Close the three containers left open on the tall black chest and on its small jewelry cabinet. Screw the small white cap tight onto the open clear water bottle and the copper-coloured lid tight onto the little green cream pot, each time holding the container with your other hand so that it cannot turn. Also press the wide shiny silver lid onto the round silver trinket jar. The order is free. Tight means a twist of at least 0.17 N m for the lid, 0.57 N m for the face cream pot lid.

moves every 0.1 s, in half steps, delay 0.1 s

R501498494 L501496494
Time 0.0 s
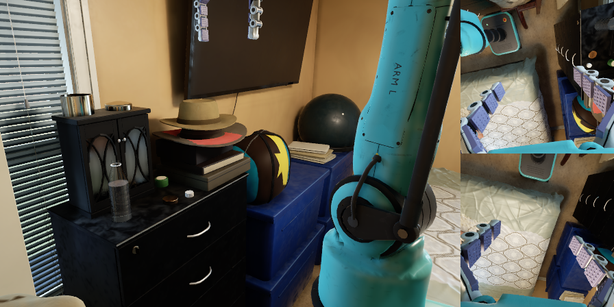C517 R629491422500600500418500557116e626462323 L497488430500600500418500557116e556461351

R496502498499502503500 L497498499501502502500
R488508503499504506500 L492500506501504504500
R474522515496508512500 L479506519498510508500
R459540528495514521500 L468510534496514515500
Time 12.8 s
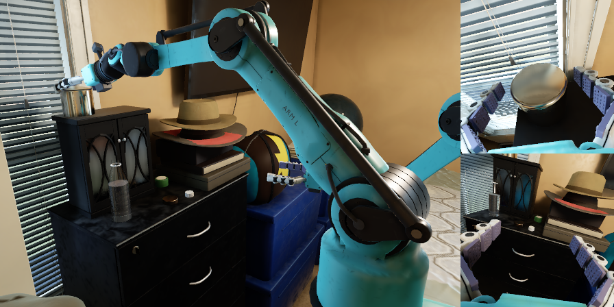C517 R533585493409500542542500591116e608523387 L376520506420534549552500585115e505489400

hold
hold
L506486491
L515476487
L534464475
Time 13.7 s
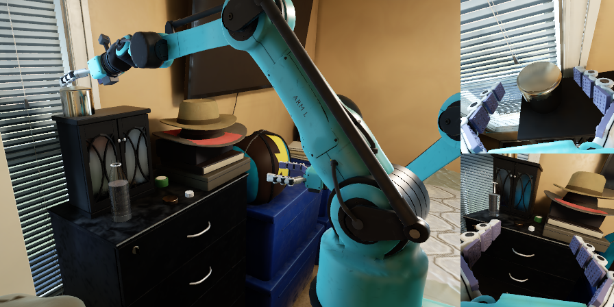C517 R533585493409500542542500591116e608523387 L387514499420534549552500585115e515478392

L612520426499498498500
L607542430497498492500
L597564436493498486500
L578590447488496475500
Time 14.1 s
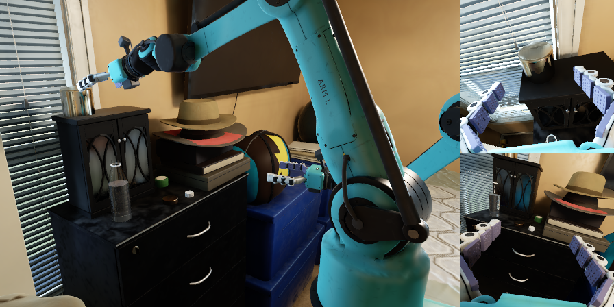C517 R533585493409500542542500591116e608523387 L405519488420537548552500586115e527469382

L562614456483494468500
L550630463479492461500
L543638468476492458500
L542640469475494456500
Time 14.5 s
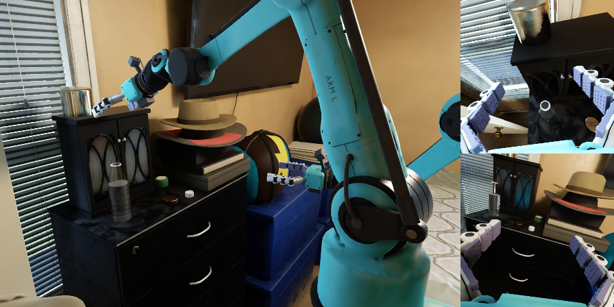C517 R533585493409500542542500591116e608523387 L413537482426552542549499587115e528468381

L542638469477494455500
L542630469479494459500
L539618471481494462500
L530592477484494470500
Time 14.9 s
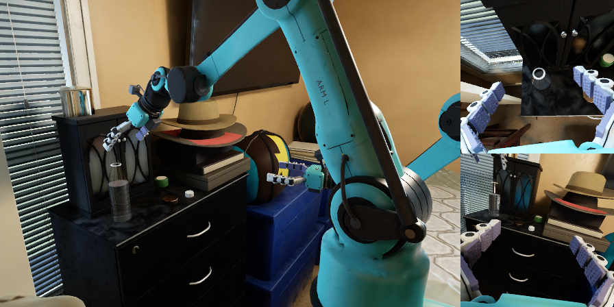C517 R533585493409500542542500591116e608523387 L420562477441575530545499589115e523472387

L522564483487496477500
L512534489
hold
hold
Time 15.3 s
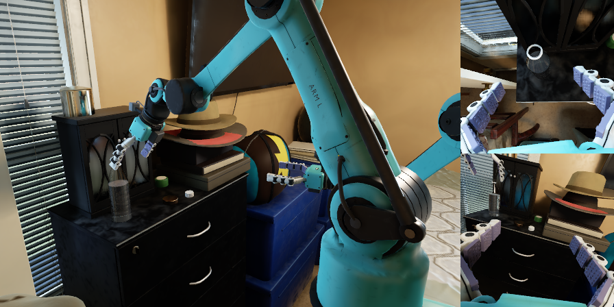C517 R533585493409500542542500591116e608523387 L423571476447581525544500590115e521474389

hold
hold
hold
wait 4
L494508502
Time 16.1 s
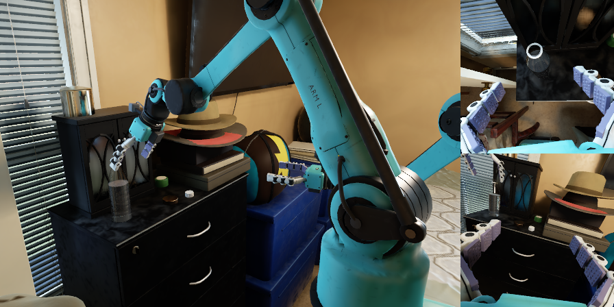C517 R533585493409500542542500591116e608523387 L423571476448582525544500590115e521474390

L486522505
L473544514
L462560519
L455570523
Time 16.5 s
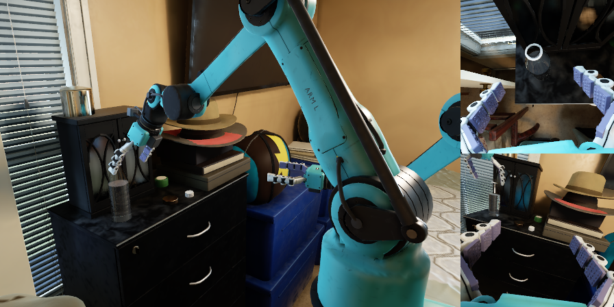C517 R533585493409500542542500591116e608523387 L420576477448582525544500590115e518476392

L456572520
L461562517
L467550513
L478532507
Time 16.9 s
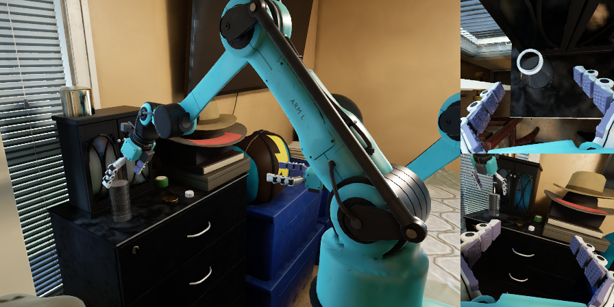C517 R533585493409500542542500591116e608523387 L413589482448582525544500590115e509486400

L485520503
hold
hold
hold
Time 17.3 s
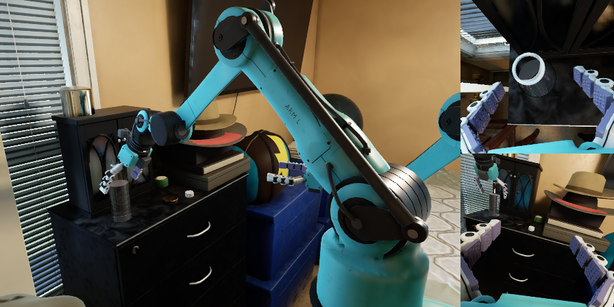C517 R533585493409500542542500591116e608523387 L411592482448582525544500590115e507489401

hold
L501496497500500500460
L501496497500500500460
L501496497500500500460
L501496497500500500460
L501496497500500500467
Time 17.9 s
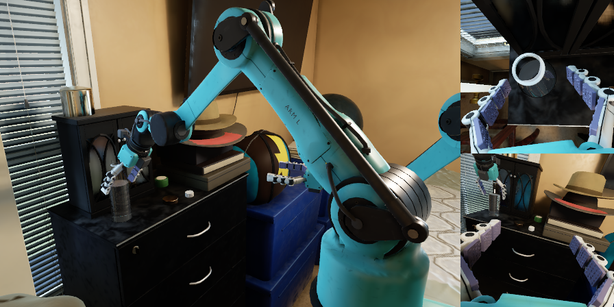C517 R533585493409500542542500591116e608523387 L411592483448582525544500590075e507489401

hold
hold
hold
hold
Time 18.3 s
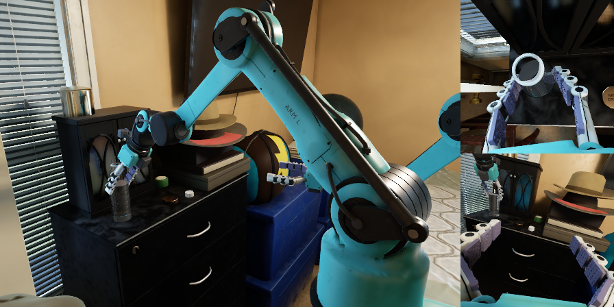C517 R533585493409500542542500591116e608523387 L411592483448582525544500590060e507489401

L502496496500500500494
hold
hold
hold
